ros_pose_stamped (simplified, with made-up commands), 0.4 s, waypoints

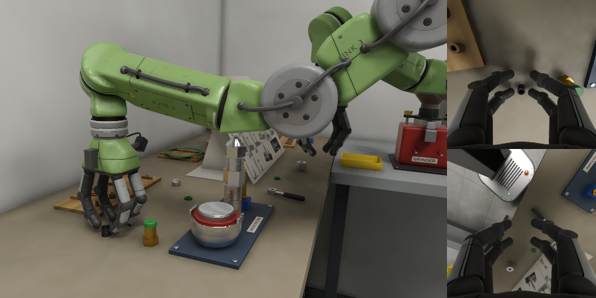R 261 -66 120, 0 0 -100, 71 71 0, 31, tips 18 -23 146, 18 24 147, -18 24 147, -18 -24 147. L 475 331 22, -1 0 -100, -99 -15 0, 25, tips 19 21 147, 18 -20 147, -18 -20 146, -18 20 147. Base. Camera -9 682 287, 57 -79 -22, -81 -59 3
right_pose: {position: {x: 0.2615, y: -0.0663, z: 0.1202}, orientation: {x: 0.383, y: 0.924, z: 0.001, w: 0.000}}
right_gripper: {position: 0.0312}
right_thumb: {thumb_x: 0.0183, thumb_y: -0.0234, thumb_z: 0.1465}
right_index: {index_x: 0.0184, index_y: 0.0238, index_z: 0.1468}
right_middle: {middle_x: -0.0184, middle_y: 0.0236, middle_z: 0.1467}
right_ring: {ring_x: -0.0184, ring_y: -0.0238, ring_z: 0.1468}
left_pose: {position: {x: 0.4753, y: 0.3308, z: 0.0224}, orientation: {x: 0.757, y: -0.653, z: -0.002, w: 0.001}}
left_gripper: {position: 0.0248}
left_thumb: {thumb_x: 0.0185, thumb_y: 0.0207, thumb_z: 0.1470}
left_index: {index_x: 0.0184, index_y: -0.0201, index_z: 0.1468}
left_middle: {middle_x: -0.0184, middle_y: -0.0201, middle_z: 0.1465}
left_ring: {ring_x: -0.0184, ring_y: 0.0205, ring_z: 0.1467}
base: {forward: 0.0000, left: 0.0000, turn_left: 0.000}

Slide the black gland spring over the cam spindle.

right_pose: {position: {x: 0.2612, y: -0.0664, z: 0.1203}, orientation: {x: 0.383, y: 0.924, z: 0.001, w: 0.000}}
right_gripper: {position: 0.0313}
right_thumb: {thumb_x: 0.0182, thumb_y: -0.0236, thumb_z: 0.1465}
right_index: {index_x: 0.0184, index_y: 0.0237, index_z: 0.1470}
right_middle: {middle_x: -0.0184, middle_y: 0.0233, middle_z: 0.1466}
right_ring: {ring_x: -0.0184, ring_y: -0.0237, ring_z: 0.1468}
left_pose: {position: {x: 0.4756, y: 0.3306, z: 0.0171}, orientation: {x: 0.757, y: -0.654, z: -0.002, w: 0.000}}
left_index: {index_x: 0.0184, index_y: -0.0204, index_z: 0.1469}
left_middle: {middle_x: -0.0184, middle_y: -0.0205, middle_z: 0.1468}
left_ring: {ring_x: -0.0184, ring_y: 0.0201, ring_z: 0.1470}
base: {forward: 0.0000, left: -0.0001, turn_left: 0.000}
